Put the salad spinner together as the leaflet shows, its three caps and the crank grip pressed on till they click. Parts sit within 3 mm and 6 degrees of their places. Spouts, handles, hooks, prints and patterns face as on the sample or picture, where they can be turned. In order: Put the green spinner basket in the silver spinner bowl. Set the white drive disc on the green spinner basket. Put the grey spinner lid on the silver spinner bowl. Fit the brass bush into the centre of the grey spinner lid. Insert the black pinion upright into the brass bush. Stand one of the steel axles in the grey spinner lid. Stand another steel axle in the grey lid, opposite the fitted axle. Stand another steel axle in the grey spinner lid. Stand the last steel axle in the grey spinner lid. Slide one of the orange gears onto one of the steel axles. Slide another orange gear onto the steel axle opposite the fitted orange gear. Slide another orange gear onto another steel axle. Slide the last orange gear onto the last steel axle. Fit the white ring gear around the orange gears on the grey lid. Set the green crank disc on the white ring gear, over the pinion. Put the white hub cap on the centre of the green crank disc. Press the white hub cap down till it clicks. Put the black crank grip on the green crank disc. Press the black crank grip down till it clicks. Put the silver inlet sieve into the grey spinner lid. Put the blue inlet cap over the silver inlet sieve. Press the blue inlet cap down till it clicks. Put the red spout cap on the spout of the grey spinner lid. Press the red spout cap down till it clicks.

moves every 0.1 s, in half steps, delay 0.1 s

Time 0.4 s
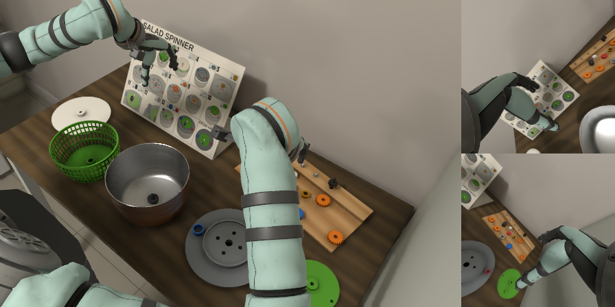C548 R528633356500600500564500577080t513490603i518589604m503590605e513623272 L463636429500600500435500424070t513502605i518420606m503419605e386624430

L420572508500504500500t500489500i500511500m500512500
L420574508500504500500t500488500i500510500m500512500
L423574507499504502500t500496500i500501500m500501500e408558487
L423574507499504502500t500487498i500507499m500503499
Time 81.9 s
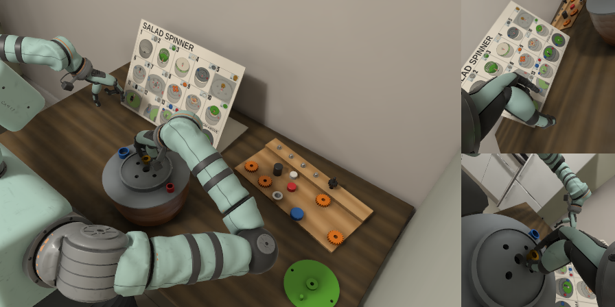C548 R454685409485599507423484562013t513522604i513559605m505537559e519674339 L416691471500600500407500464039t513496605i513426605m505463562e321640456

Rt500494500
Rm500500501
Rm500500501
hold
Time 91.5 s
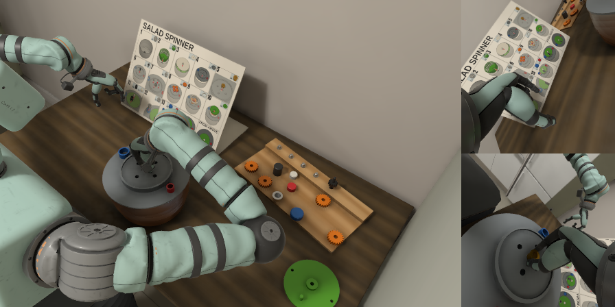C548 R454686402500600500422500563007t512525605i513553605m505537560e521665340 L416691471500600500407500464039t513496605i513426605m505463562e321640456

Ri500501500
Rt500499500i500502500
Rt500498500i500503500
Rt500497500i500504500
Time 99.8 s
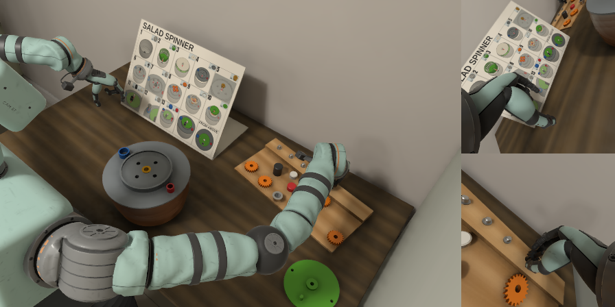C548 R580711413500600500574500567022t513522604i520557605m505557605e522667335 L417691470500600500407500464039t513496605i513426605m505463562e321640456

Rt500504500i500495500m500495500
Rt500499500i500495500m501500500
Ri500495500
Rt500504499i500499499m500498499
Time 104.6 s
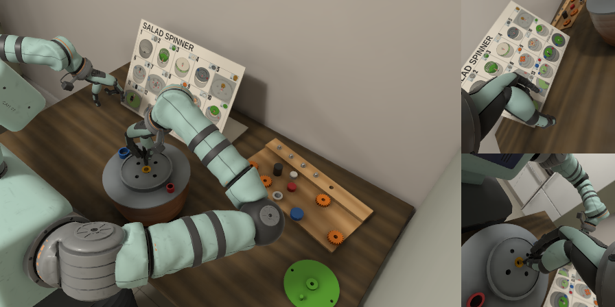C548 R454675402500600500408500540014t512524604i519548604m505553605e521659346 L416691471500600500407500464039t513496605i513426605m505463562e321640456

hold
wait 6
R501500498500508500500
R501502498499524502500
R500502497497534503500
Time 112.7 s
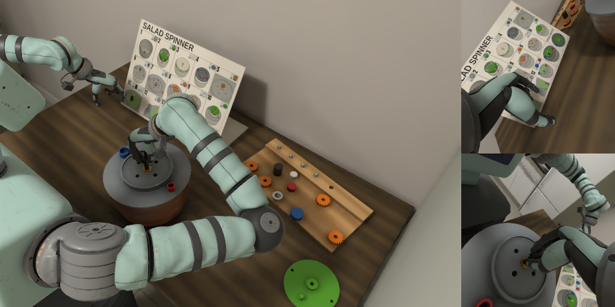C548 R454679402495600496412498547014t514524605i519549604m506553605e521662343 L416691471500600500407500464039t513496605i513426605m505463562e321640456

R498492499494526498500
R500500497
R501506498
R500508497500500500500
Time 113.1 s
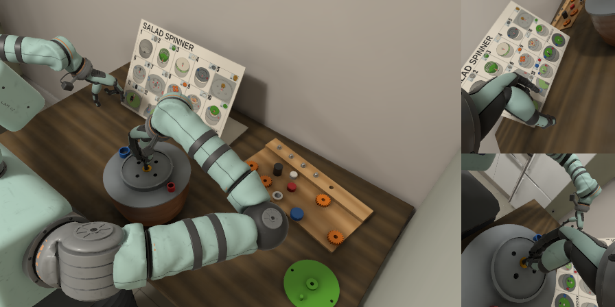C548 R454678402496600492422501562014t514524605i519549604m506553605e522658342 L416691471500600500407500464039t513496605i513426605m505463562e321640456

R500510497t499506499
R500496497t499508498i500499500
hold
Rt501504499i500498500
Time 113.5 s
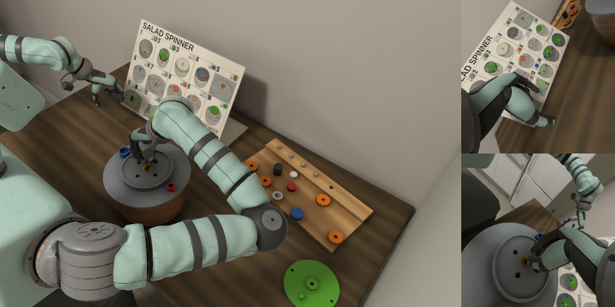C548 R454679402495600492422501562008t513528604i519549604m506550604e522659342 L416691471500600500407500464039t513496605i513426605m505463562e321640456

hold
Rm500499501
Rt500502500i500499500
Rt500503499i500498499m500498500
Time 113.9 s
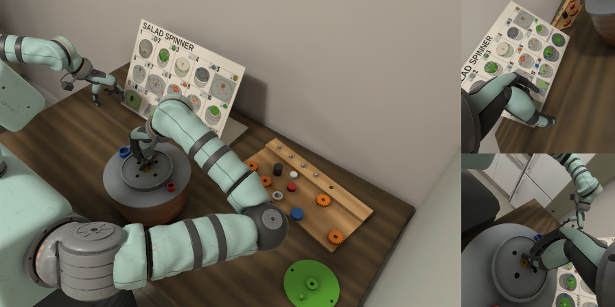C548 R454679402496600492422501562003t513532603i519547604m506548604e522658342 L416691471500600500407500464039t513496605i513426605m505463562e321640456

R500494497t499498502i501499501m500499501
R500484497t499500502i501498501m500497501
R500478497m500497501
Rt500504500i500495500m500495500
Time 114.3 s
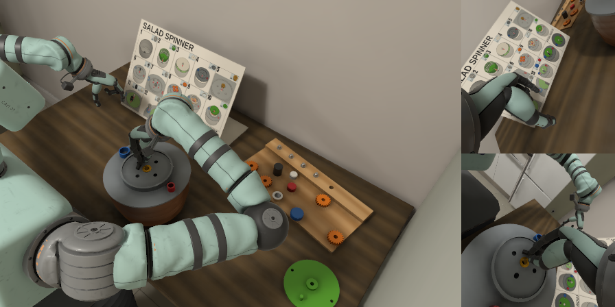C548 R454677402496600492422501562002t513532604i520546605m506547605e522657343 L416691471500600500407500464039t513496605i513426605m505463562e321640456

R500494497t500503499i499498499m500499499
Rt501507497i499496498m499497498
Rt501511496i498495498m499495498
Rt501509497i499496499m500496498
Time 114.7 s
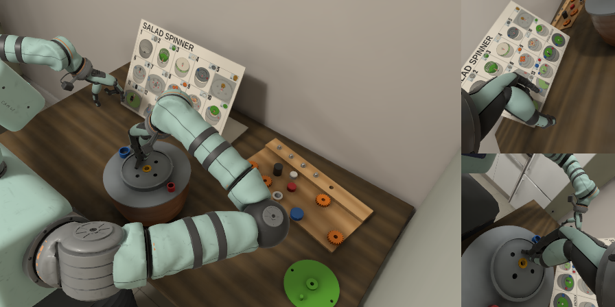C548 R454676402496600492422501562000t513535604i520543605m506544605e522656343 L416691471500600500407500464039t513496605i513426605m505463562e321640456

Rt500503500i500498500m500499500
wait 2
Ri499498499m500498499
hold
Ri499498499
hold
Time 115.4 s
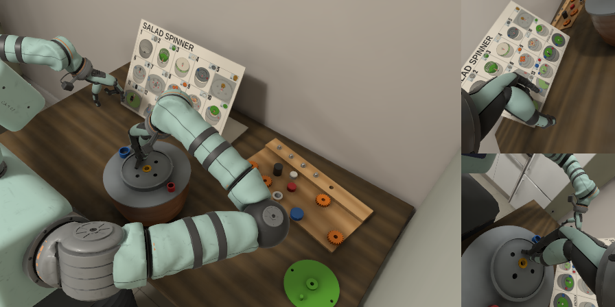C548 R454676402496600492422501562000t513536604i520543605m505543605e522656343 L416691471500600500407500464039t513496605i513426605m505463562e321640456

hold
R500498497500496500500
R500500497503482503500
R500500497505470504500
R501500498506466505500
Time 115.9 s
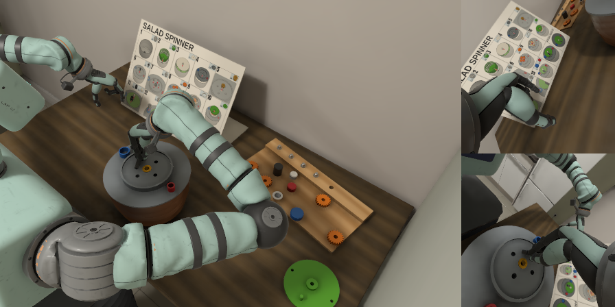C548 R454676402495600493416500555000t513536604i520543605m505543605e522657343 L416691471500600500407500464039t513496605i513426605m505463562e321640456

R500500500506464505500
R498500499506464505500
R500500497506466505500
R500502497506468505500
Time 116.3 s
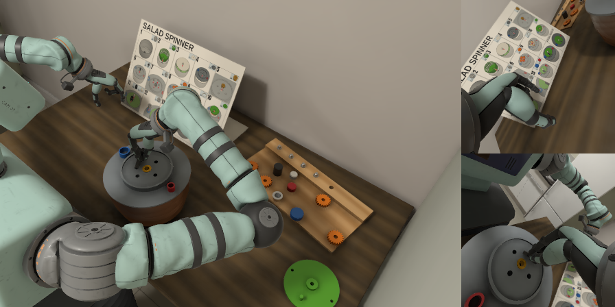C548 R454677403492600496405494530000t513536604i520543605m505543605e520661346 L416691471500600500407500464039t513496605i513426605m505463562e321640456

R500504497503474505500
R500506497
R500508497
R500508497
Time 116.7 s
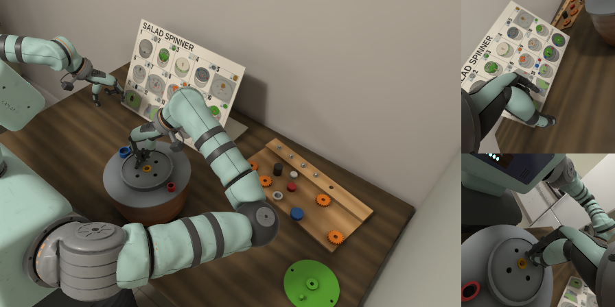C548 R454678403490599497402490515000t513536604i520543605m505543605e519664347 L416691471500600500407500464039t513496605i513426605m505463562e321640456

R500508497
R500508497
R500508497
R500508497
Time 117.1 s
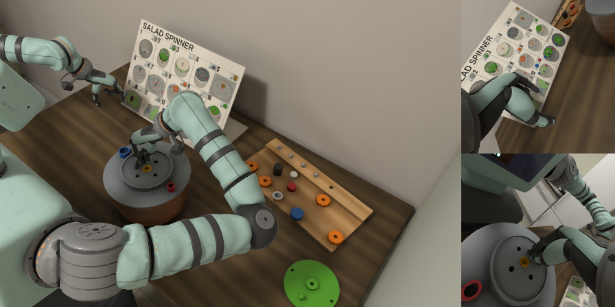C548 R454681403490599497402491515000t513536604i520543605m505543605e519665347 L416691471500600500407500464039t513496605i513426605m505463562e321640456

R500508497
R500508497
R500508497
R500508497e494514500
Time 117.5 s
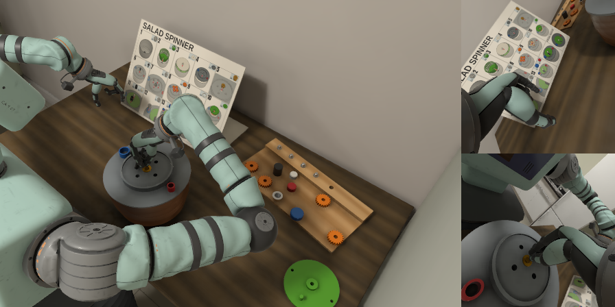C548 R454683403490599497402491516000t513536604i520543605m505543605e518667346 L416691471500600500407500464039t513496605i513426605m505463562e321640456

R500508497
R500506497
R500506497
hold
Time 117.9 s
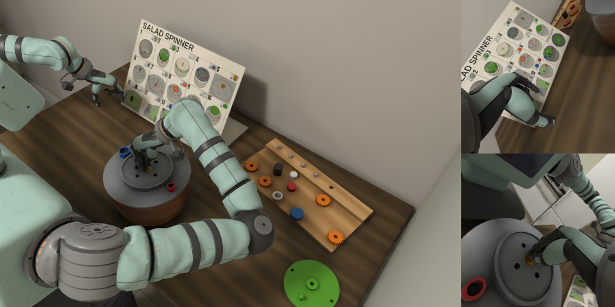C548 R454685403490599497402491515000t513536604i520543605m505543605e518669346 L416691471500600500407500464039t513496605i513426605m505463562e321640456

hold
hold
hold
hold
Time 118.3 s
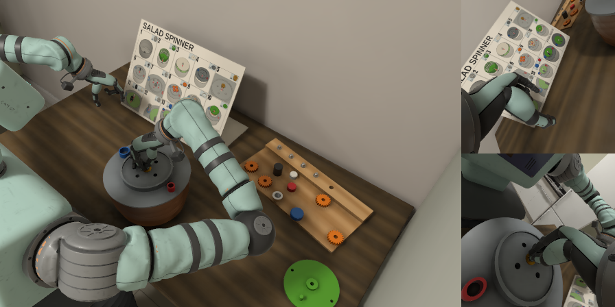C548 R454686403490599497402491515000t513536604i520543605m505543605e518670346 L416691471500600500407500464039t513496605i513426605m505463562e321640456

hold
Rt500498499i500503500m500503500
Rt500490500i501510501m500511501
Rt500485500i501515500m500515500
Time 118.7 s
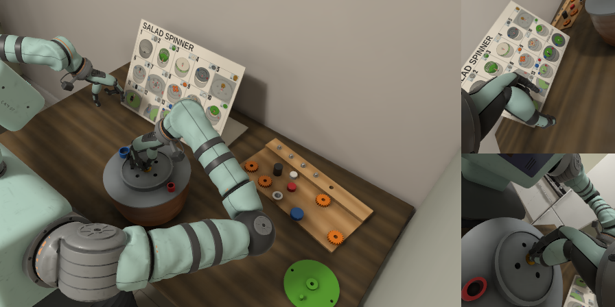C548 R454686403490599497402491515000t513535604i520544605m505544604e518670346 L416691471500600500407500464039t513496605i513426605m505463562e321640456

Rt500485501i500513500m500513501
Rt500485501m500507500
Rt500485501
Rt500486501
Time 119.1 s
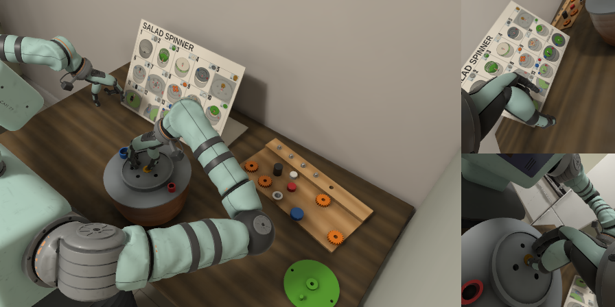C548 R453685403490599497402491515021t513524604i520558605m505558605e518670346 L416691471500600500407500464039t513496605i513426605m505463562e321640456

Rt500494500
Rt500499500
Rt500501501
hold
Rt500502501
Rt500502500
Rt500502500
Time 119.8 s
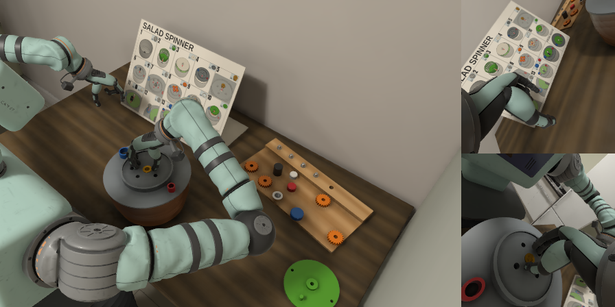C548 R454685403490599497402491515028t513518605i520559605m505559605e518670346 L416691471500600500407500464039t513496605i513426605m505463562e321640456

hold
Rt499502500
hold
Li500501500
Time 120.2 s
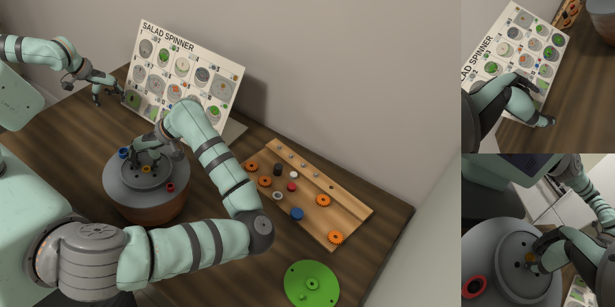C548 R454686403490599497402491515026t513520605i520559605m505559605e518670346 L416691471500600500407500464039t513496605i513426605m505463562e321640456

R500486497501504498500 L508490478494502498500t500494500i500506500
R503466497501508498500 L519482453487506494500t500489500i500512500
R511456491501518498500 L527476431480508493500t500489500
R519460487501528496500 L532474417477510493500t500492500i500505500
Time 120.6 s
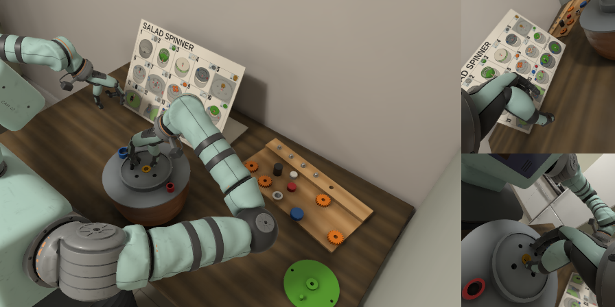C548 R454681402491600497402492520025t512521605i520559605m505559605e519667346 L419689464503600493406500466028t513489605i513434605m505463562e322640457

R533474483501532496500t500499500 L536472412475510492500t500498500i500503500
R545488481501532496500 L536472412472510492500t500501500i500501500
R549494479501532496500 L537472413472510492500t501494499i501509499m500500499
R551494481500534494500 L536472415472510492500t500499500i500501500m500500501
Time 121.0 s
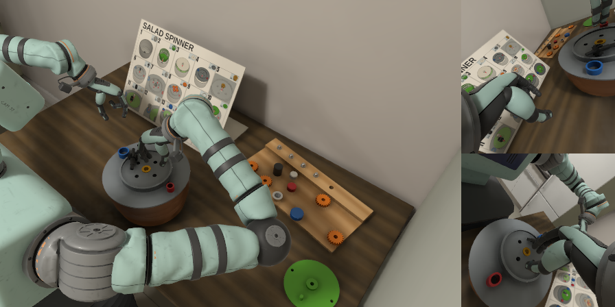C548 R463677399494600500410495543026t512520605i520559605m505559605e523661336 L427683444507596473404499474022t513485605i513438605m505463562e327641460

R551494481500534494500e511488444 L535472414472510492500t500499500i500499500
R548494481500532494500 L535474414474510493500m500500501
R548496481498532496500 L536474415473510495500
R547496482498530496500 L536474415473510495500
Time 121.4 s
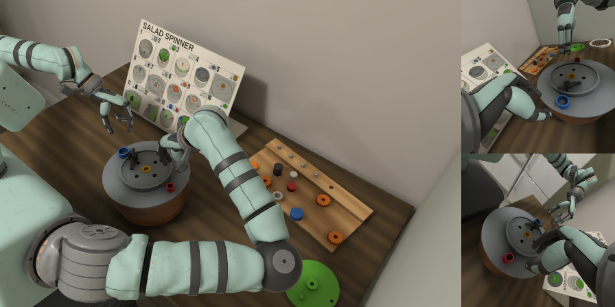C548 R473676396498600501422498563026t512520605i520559605m505559605e526658323 L435678427508590456402500480019t513483605i513439605m505463563e337645463

R532496488498520496500 L529490430475510495500
R511496493 L519508453478508495500
L508512475484504497500
hold
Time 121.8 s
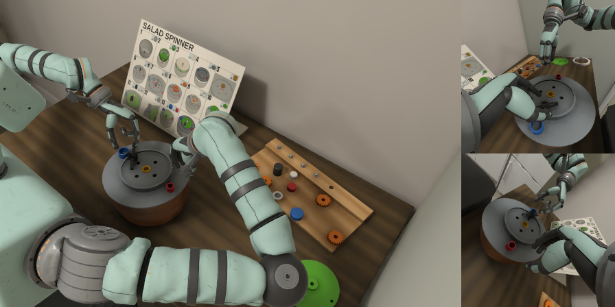C548 R480676393500600500433500574026t512520605i520559605m505559605e527655315 L442677411507579439401500488019t513483605i513439605m505463563e348652466

hold
L500498497
L500498497
R498498499
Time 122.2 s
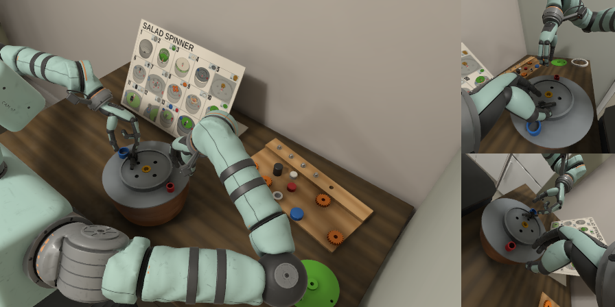C548 R480676393500600500432500574026t512520605i520559605m505559605e527655315 L442677410507578437401500488019t513483605i513439605m505463563e348653465

hold
hold
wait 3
L510508498500506500500
L520518498503512500500
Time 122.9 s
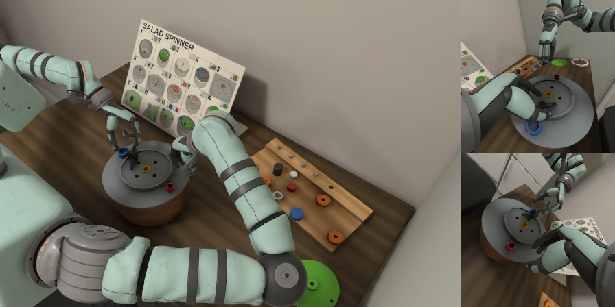C548 R480676393500600500432500574026t512520605i520559605m505559605e527655315 L442677411507578437401500489019t513483605i513439605m505463563e348653465

L517524502
L508526499500504500500
L501522498
L498514499
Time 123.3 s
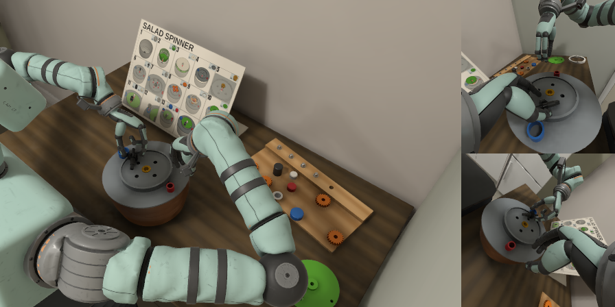C548 R480676393500600500432500574026t512520605i520559605m505559605e527655315 L445683411503578438400500494019t513483605i513439605m505463563e353658465

L497506497
hold
L498498499
Lt500497500i500503500
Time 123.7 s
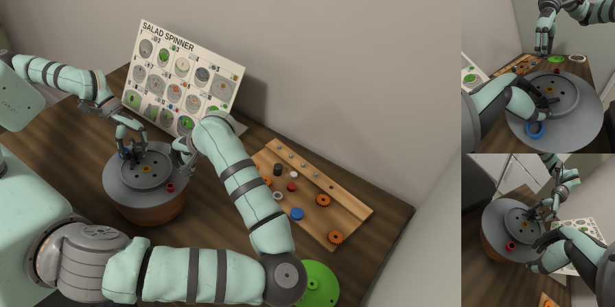C548 R480676393500600500432500574026t512520605i520559605m505559605e527655315 L445685411503578438400500494019t513483605i513439605m505463563e352659465

Lt500494500i500505500
Lt500499500
Li500505500
Li500505500
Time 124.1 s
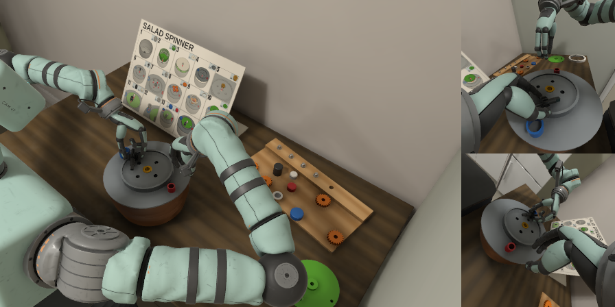C548 R480676393500600500432500574026t512520605i520559605m505559605e527655315 L445685411503578438400500494015t513480605i513443605m505463563e352659465

Li500505500
Li500505500
Li500505500
Li501506500
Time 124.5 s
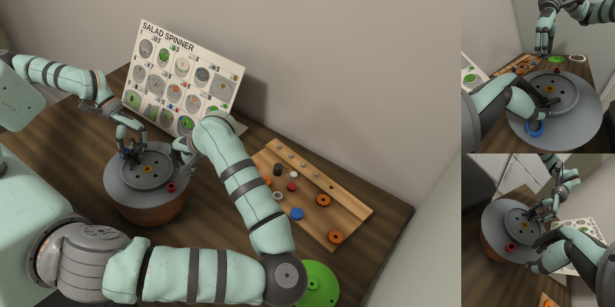C548 R480676393500600500432500574026t512520605i520559605m505559605e527655315 L445685411503578438400500494013t513482605i513449606m505463563e352659465

Lt500496499i500503499m500500499
Lt501491499i501505498m500500498
Lt501490498i501505497m500500497
Li501507498
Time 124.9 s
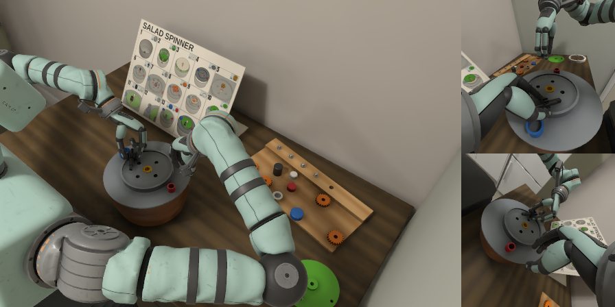C548 R480676393500600500432500574026t512520605i520559605m505559605e527655315 L445685411503578438400500494012t513481605i513450606m505463562e352659465

Lm500500497
Li501508498
Lt500493499m500500497
hold
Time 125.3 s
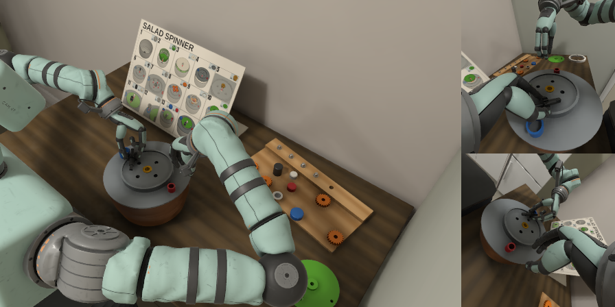C548 R480676393500600500432500574026t512520605i520559605m505559605e527655315 L445685411503578438400500494011t513480604i513450606m505463558e352659465

hold
L497496497m500500498
L494494498
L496488499
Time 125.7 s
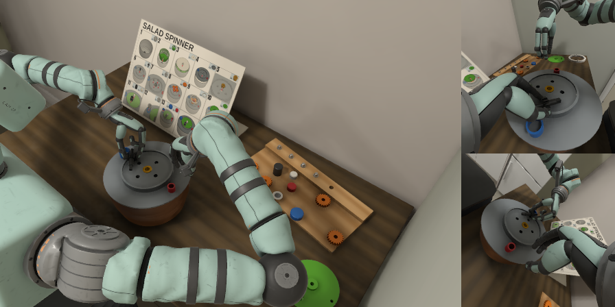C548 R480676393500600500432500574026t512520605i520559605m505559605e527655315 L445685411503578438400500494011t513480605i513450606m506463556e352659465

L496484499
L496478499
L498474499
L498474499
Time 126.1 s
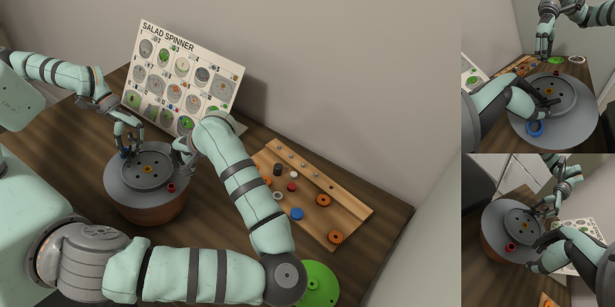C548 R480676393500600500432500574026t512520605i520559605m505559605e527655315 L444682411503578438400500494011t513480605i513450606m506463555e352657465

L498478499
hold
L498494499
hold
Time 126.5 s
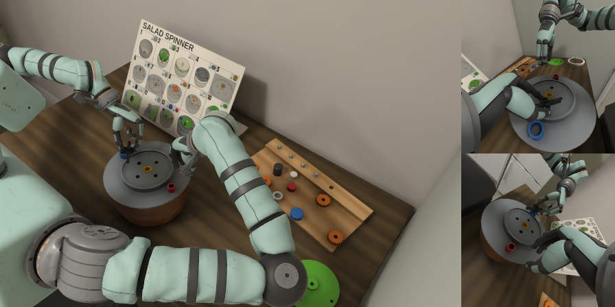C548 R480676393500600500432500574026t512520605i520559605m505559605e527655315 L444678411503578438400500494011t513480605i513450606m506463555e352655466

L498498499
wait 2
L502494494510512501500
L506492490521524500500
L509490489524526500500
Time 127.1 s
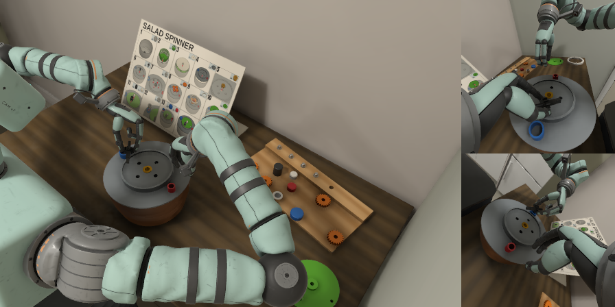C548 R480676393500600500432500574026t512520605i520559605m505559605e527655315 L445678410501580440400500498011t513480605i513450606m506463555e354654466

L509490489523526498500
L508490488522528495500
L505490488522528495500
L505492488522528495500
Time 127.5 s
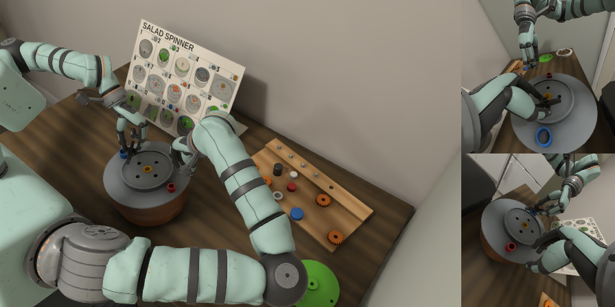C548 R480676393500600500432500574026t512520605i520559605m505559605e527655315 L446677409492588454401500516011t513480605i513450606m506463555e363651466

L508492488524528494500
L506490490522526493500
L505490488521526491500
L505492488522528490500
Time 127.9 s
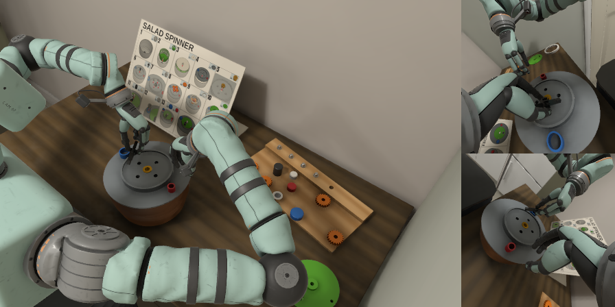C548 R480676393500600500432500574026t512520605i520559605m505559605e527655315 L448676407488596475408499539011t513480605i513450606m506463555e371648466

L503492490520528489500
L503492490519526487500
L503492490519526487500
L502492489519528487500
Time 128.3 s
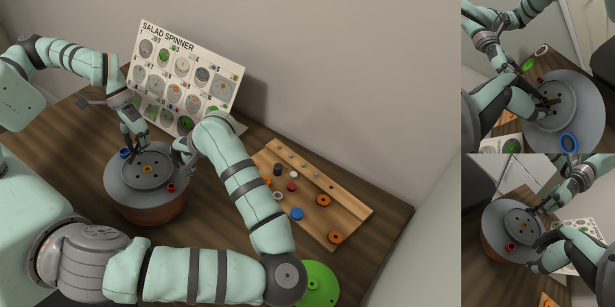C548 R480676393500600500432500574026t512520605i520559605m505559605e527655315 L450674406493599492418499557011t513480605i513450606m506463555e376646465

L502492489517528486500
L503492490517526483500
L503494490516526482500
L502494491514528483500
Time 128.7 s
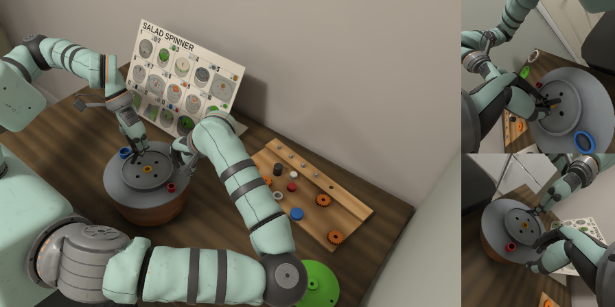C548 R480676393500600500432500574026t512520605i520559605m505559605e527655315 L451673404504600507432498573011t513480605i513450606m506463555e380646464

L502494491514528483500
L502494491514526480500
L501496493513526479500
L498498493510528479500
